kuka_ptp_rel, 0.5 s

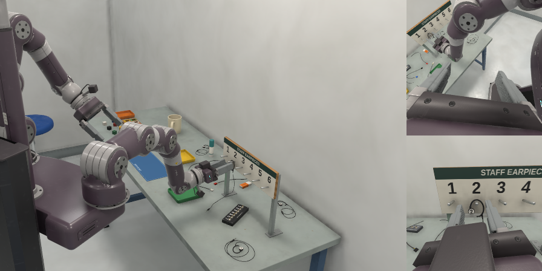R joints -6 87 13 59 34 -81 -21, 689 -250 202, 87 -47 14, -49 -86 17, 46. L joints 2 -4 14 140 77 50 21, 323 32 416, 20 -73 -65, -97 -4 -25, 94. Torso joints 846. Base. Camera -694 -931 1024, 79 45 -41, 51 -86 3

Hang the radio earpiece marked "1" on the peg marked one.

R: PTP_REL {A1 -3.87, A2 -7.59, A3 6.30, A4 10.14, A5 3.23, A6 -7.95, A7 4.44}
L: PTP_REL {A1 -0.08, A2 0.12, A3 -0.01, A4 -0.12, A5 0.02, A6 -0.04, A7 0.07}
